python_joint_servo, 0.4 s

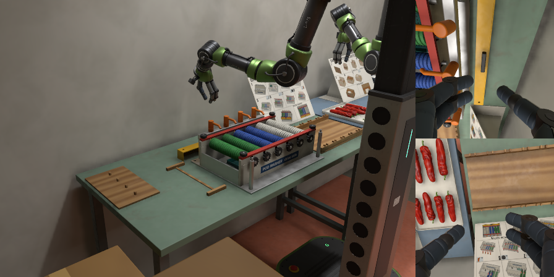R joints 21 -6 131 -38 -105 -128, 363 -403 349, 0 0 -100, 0 100 0, 53, tips 0 -35 145, 12 35 147, -12 35 147. L joints 18 10 93 24 -68 165, 574 298 239, 0 -25 -97, 100 0 0, 30, tips 0 24 145, 12 -23 146, -12 -23 146. Torso joints 828. Base. Camera -664 1335 719, 71 -59 -39, -64 -77 0
right.servo_j([0.370, -0.101, 2.293, -0.667, -1.828, -2.242])
right.gripper.move(0.053)
right.move_thumb(0.000, -0.035, 0.145)
right.move_index(0.012, 0.035, 0.147)
right.move_middle(-0.012, 0.035, 0.147)
left.servo_j([0.312, 0.167, 1.621, 0.421, -1.178, 2.887])
left.gripper.move(0.030)
left.move_thumb(0.000, 0.024, 0.145)
left.move_index(0.012, -0.023, 0.146)
left.move_middle(-0.012, -0.023, 0.146)
torso.move(0.828)
base.move(0.000, 0.000, 0.000)

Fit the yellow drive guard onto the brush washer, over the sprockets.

right.servo_j([0.360, -0.102, 2.299, -0.674, -1.834, -2.238])
left.servo_j([0.319, 0.169, 1.616, 0.428, -1.179, 2.881])
left.move_thumb(0.000, 0.025, 0.145)
left.move_middle(-0.012, -0.022, 0.146)
base.move(0.000, -0.066, -0.001)
